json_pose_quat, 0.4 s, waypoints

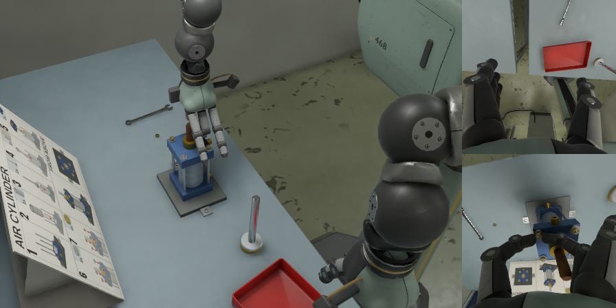R 489 -194 157, 0 1 -100, 6 100 1, 8, tips 0 -14 129, 23 101 131, 0 12 131, -23 101 130. L 536 401 341, 0 0 -100, 0 -100 0, 126, tips 0 76 145, 23 -74 147, 0 -74 147, -23 -74 147. Base. Camera 866 606 996, -35 -60 -72, -88 47 4
{"right": {"position": [0.489, -0.194, 0.157], "rotation": [0.002, -0.032, -0.999, -0.003], "gripper": 0.008, "thumb": [0.000, -0.014, 0.129], "index": [0.023, 0.101, 0.131], "middle": [0.000, 0.012, 0.131], "ring": [-0.023, 0.101, 0.130]}, "left": {"position": [0.536, 0.401, 0.341], "rotation": [0.000, 1.000, 0.000, -0.001], "gripper": 0.126, "thumb": [0.000, 0.076, 0.145], "index": [0.023, -0.074, 0.147], "middle": [0.000, -0.074, 0.147], "ring": [-0.023, -0.074, 0.147]}, "base": [0.000, 0.000, 0.000]}

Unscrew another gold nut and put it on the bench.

{"right": {"rotation": [0.002, -0.030, -1.000, -0.003], "gripper": 0.000, "thumb": [0.000, -0.009, 0.129], "index": [0.023, 0.102, 0.129], "middle": [0.000, 0.007, 0.131], "ring": [-0.023, 0.102, 0.129]}, "left": {"position": [0.536, 0.401, 0.340], "rotation": [0.001, 1.000, 0.000, -0.001]}}
